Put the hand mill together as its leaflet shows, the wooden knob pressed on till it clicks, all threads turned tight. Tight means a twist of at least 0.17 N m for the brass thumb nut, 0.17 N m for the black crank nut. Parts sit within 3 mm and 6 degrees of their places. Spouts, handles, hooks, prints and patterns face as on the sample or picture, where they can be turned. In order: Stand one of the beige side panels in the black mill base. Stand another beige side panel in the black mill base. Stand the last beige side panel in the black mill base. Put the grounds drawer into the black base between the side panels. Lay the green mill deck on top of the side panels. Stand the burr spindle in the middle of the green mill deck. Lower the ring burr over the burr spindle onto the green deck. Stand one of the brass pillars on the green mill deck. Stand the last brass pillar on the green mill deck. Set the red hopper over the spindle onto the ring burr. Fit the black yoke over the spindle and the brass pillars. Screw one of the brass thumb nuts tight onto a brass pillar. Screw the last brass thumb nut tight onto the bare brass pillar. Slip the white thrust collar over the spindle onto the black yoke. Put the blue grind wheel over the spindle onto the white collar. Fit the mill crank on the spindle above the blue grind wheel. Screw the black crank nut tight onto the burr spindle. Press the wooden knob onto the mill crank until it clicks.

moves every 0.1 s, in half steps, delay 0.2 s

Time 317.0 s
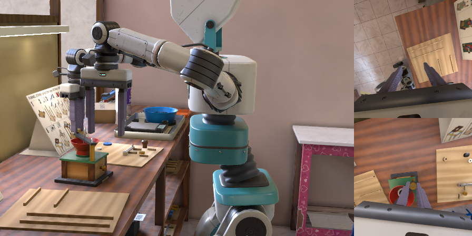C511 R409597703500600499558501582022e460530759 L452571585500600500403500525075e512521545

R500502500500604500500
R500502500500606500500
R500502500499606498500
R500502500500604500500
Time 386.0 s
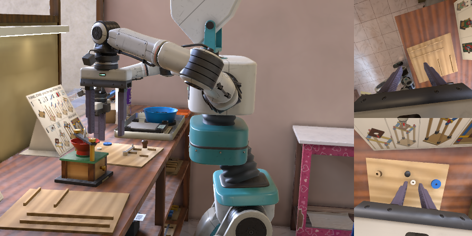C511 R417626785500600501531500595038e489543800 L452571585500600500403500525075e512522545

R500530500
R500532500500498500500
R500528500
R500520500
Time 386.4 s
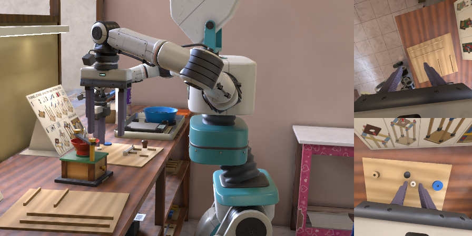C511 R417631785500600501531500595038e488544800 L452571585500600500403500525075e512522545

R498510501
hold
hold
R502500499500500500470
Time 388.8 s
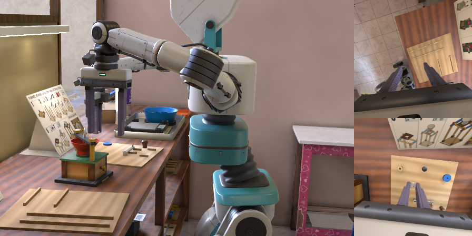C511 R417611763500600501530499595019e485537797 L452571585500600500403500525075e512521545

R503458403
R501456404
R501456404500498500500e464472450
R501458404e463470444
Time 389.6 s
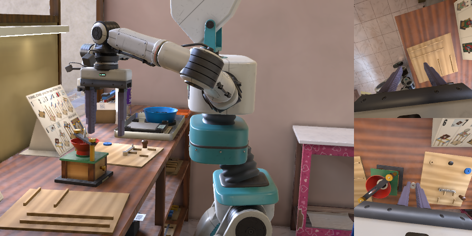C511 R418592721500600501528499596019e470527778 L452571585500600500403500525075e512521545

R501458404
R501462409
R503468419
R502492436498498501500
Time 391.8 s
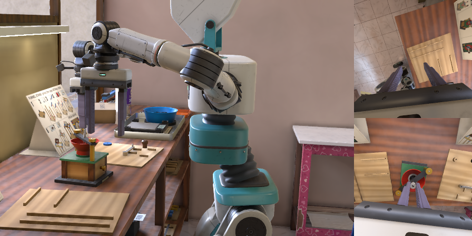C511 R419589687500600500526500597019e460525750 L452571585500600500403500525075e512521545

R500510500
R500512500
R500510500
R500510500
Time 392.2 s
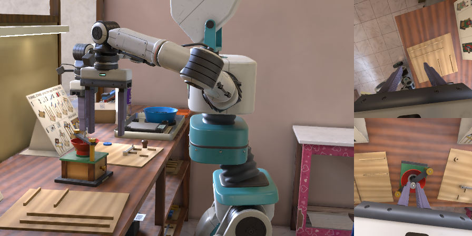C511 R419592687500600500526500597019e460525750 L452571585500600500403500525075e512521545

R500510500
R500510500
R500510500
R500510500
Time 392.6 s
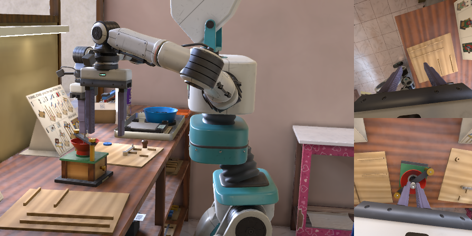C511 R419594687500600500526500597019e459526750 L452571585500600500403500525075e512521545

R500510500
R500512500
R500510500
R500508500501500502516
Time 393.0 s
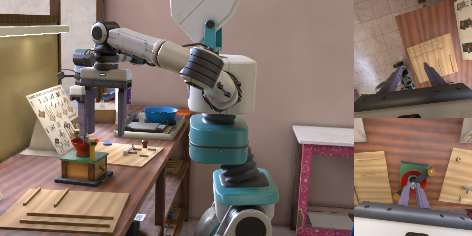C511 R419596687500600500526500597019e459527750 L452571585500600500403500525075e512521545

hold
R500502500500500500500
hold
hold
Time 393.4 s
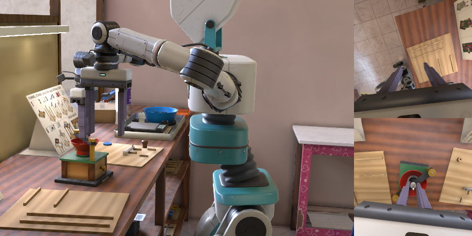C511 R419598687500600501526499597034e459528750 L452571585500600500403500525075e512521545

hold
R500482500
R500462500
R500438500
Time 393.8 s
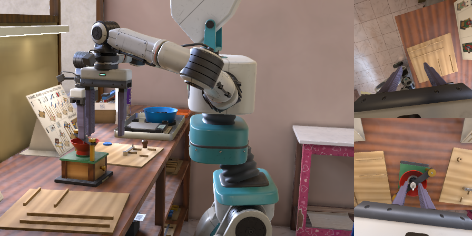C511 R419598687500600501526499597035e459528750 L452571585500600500403500525075e512521545

R501426502500502500522
R502436510500504500500
R502462525500508500500
R502490551500512500500
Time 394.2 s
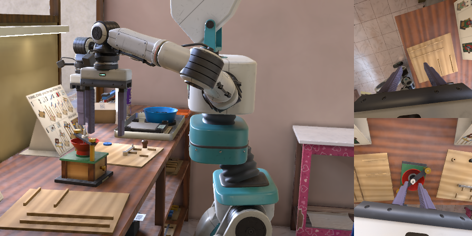C511 R419584688500600500527500596035e460522750 L452571585500600500403500525075e512521545

R502512577500514500500
R503526594500518500500e524504579
R504530602501520497500
R504530607501520497500
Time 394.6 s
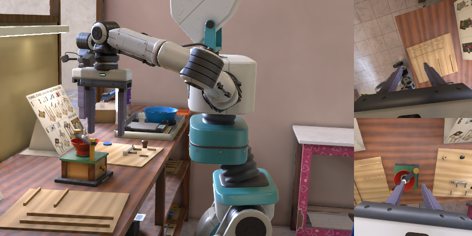C511 R419583700499600500536500593057e463521759 L452571585500600500403500525075e512521545

R504532609500520500500
R504530607500520500500
R505530606502520499500
R504530607502520499500
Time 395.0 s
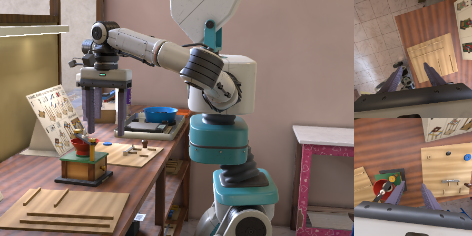C511 R420590724500600500550500587057e470524777 L452571585500600500403500525075e512521545

R504530607500520500500e545516555
R504530607500520500500
R504528607502520499500
R504530607502520499500
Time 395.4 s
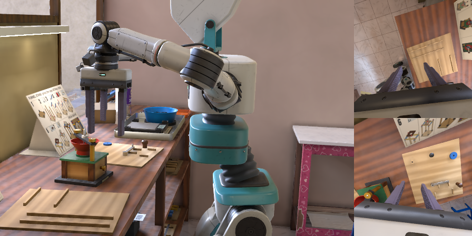C511 R421596747500600500562500578057e480529791 L452571585500600500403500525075e513521545

R505530604500520500500
R504530607500520500500
R504530607502520499500
R504528607503520501500e530510520
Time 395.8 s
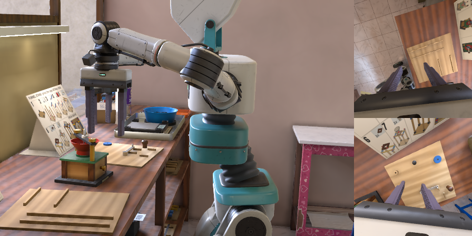C511 R422603771500600500574500568057e489534800 L452571585500600500403500525075e512521545

R503530605501520502500e524510516
R503534601500520500500e520512511
R505542594502520499500
R503554568503516501500
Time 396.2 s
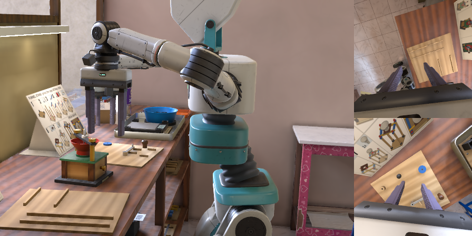C511 R422610794500600499583500555057e496537805 L452571585500600500403500525075e512521545

R502562540501510502500
R499556518501506502500
R498540505
R498520501502502499500
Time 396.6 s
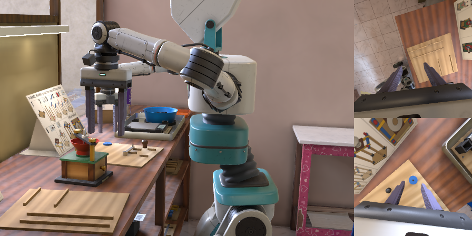C511 R423620807500600500588500547057e497541806 L452571585500600500403500525075e512521545

hold
hold
hold
R499510498
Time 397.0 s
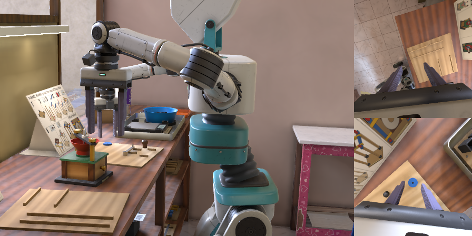C511 R423626807500600500589499545057e496543805 L452571585500600500403500525075e512521545

R499522498
R502532499
R502534499
R500528500
R500520500
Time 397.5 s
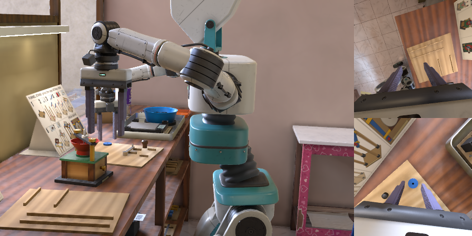C511 R423629807500600500589499545057e495544805 L452571585500600500403500525075e512521545

hold
R500502500
R500500500500500500468
hold
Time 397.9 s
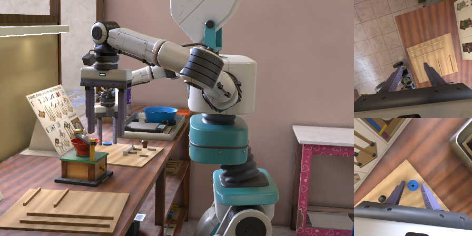C511 R423634807500600500589500545057e495546804 L452571585500600500403500525075e512521545

hold
hold
hold
hold
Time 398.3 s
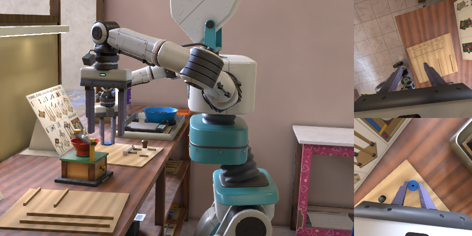C511 R423634807500600500589500545037e495546804 L452571585500600500403500525075e512521545

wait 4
R500484500
R499466498
R500446496
R499432487500498500500
R499436461
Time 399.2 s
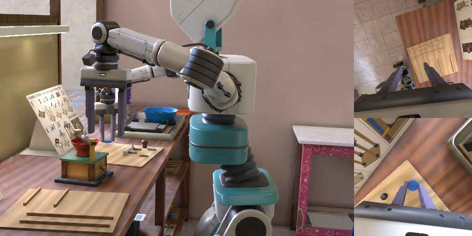C511 R423629807500600500589500545036e495545805 L452571585500600500403500525075e512521545

R498450434e501474497
R497460415
R495464405
R496466402
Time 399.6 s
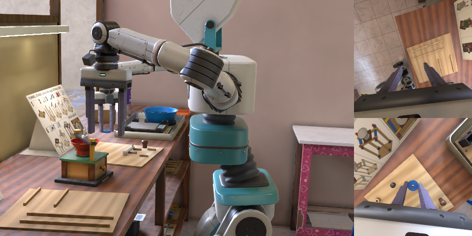C511 R422617797500600501589500546036e497540805 L452571585500600500403500525075e512521545

R496464402498498501500
R496464402
R498464401
R496464402499498498500
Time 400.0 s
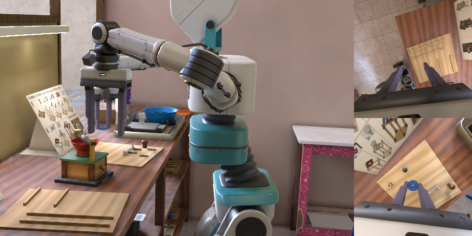C511 R421609775499600501588500547036e492536802 L452571585500600500403500525075e512521545

R496464402e459474463
R496466402e460472461
R497466404e461476458
R496464402e461476453
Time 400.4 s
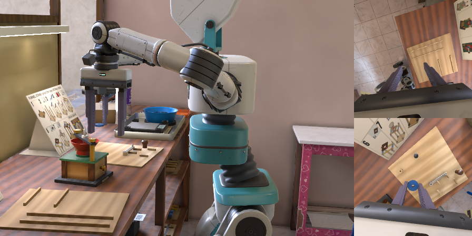C511 R421601754500600501588499547036e484532796 L452571585500600500403500525075e512521545

R496464402498498501500e461476449
R496464402
R496464402500498500500
R496464402
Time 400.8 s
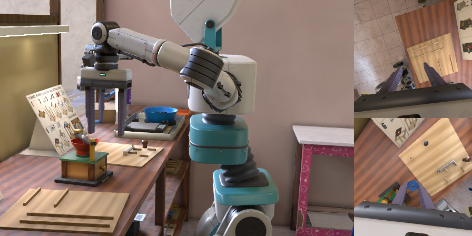C511 R420593732500600501588500548036e475526785 L452571585500600500403500525075e512521545

R496466402
R496464402
R497464404498498501500
R496468408e481478423
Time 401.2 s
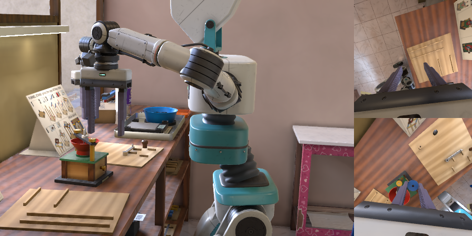C511 R419585711500600501587499549036e467522770 L452571585500600500403500525075e512521545

R496476417
R497496436
R499520457
R500532478
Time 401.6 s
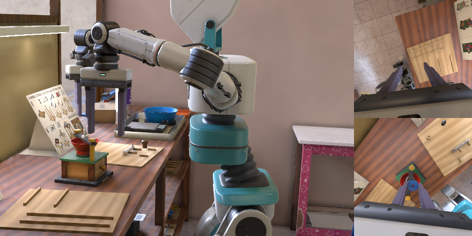C511 R419579691500600501587499550036e463518753 L452571585500600500403500525075e512521545

R500530494500498500500
R500518500
hold
hold
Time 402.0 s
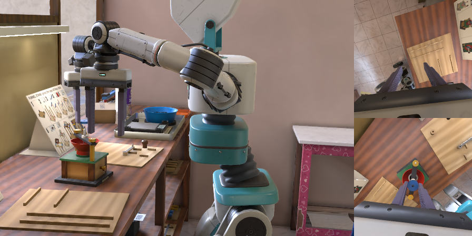C511 R419585687500600501587499550036e461520749 L452571585500600500403500525075e512521545

hold
R498502501
R498506501
R500510500
R500512500
R500512500
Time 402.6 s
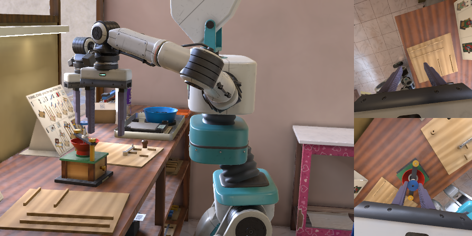C511 R418586687500600501587499550036e461521749 L452571585500600500403500525075e512521545

R500510500
R501510502
R501510502
R500512500
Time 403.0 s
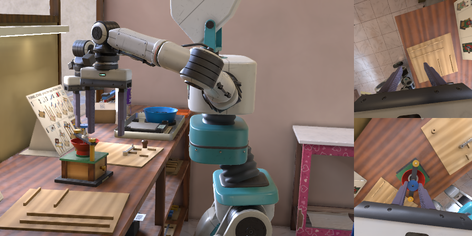C511 R418589687500600501587500550036e460522749 L452571585500600500403500525075e512521545

R499512498
R499510498
R500510500
R500510500
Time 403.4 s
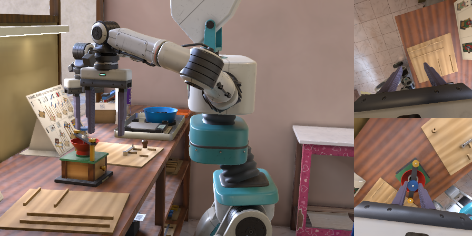C511 R418591687500600501587499550036e460523749 L452571585500600500403500525075e512521545

R500510500
R500510500
R500512500
R500512500
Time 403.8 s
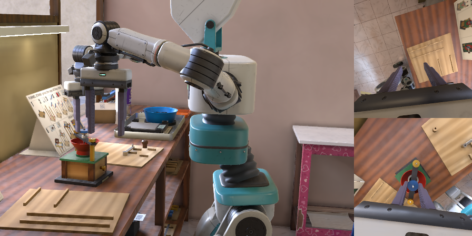C511 R418593687500600501586500550036e460524750 L452571585500600500403500525075e512521545

R501512502
R501514502500500500516
R498500501
hold
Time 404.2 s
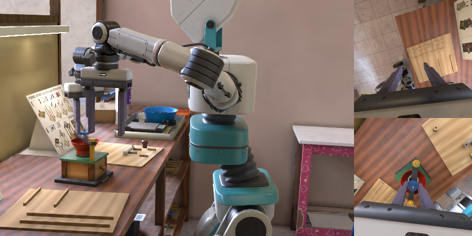C511 R418594687500600500587500550036e460525750 L452571585500600500403500525075e512521545

hold
hold
hold
hold
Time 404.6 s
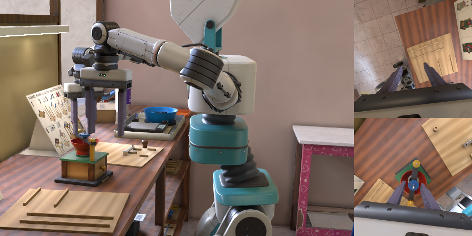C511 R418595687500600501587500550052e460525750 L452571585500600500403500525075e512521545

R500484500
R500464500500500500486
R502446499500502500500
R503438501500504500500
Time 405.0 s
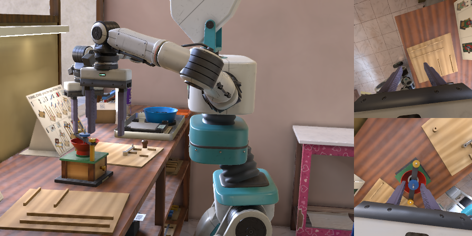C511 R418592687500600501587500550052e460524750 L452571585500600500403500525075e512521545

R507456517500508500500
R512482534500512500500
R520510557500516500500
R527528575500522500500
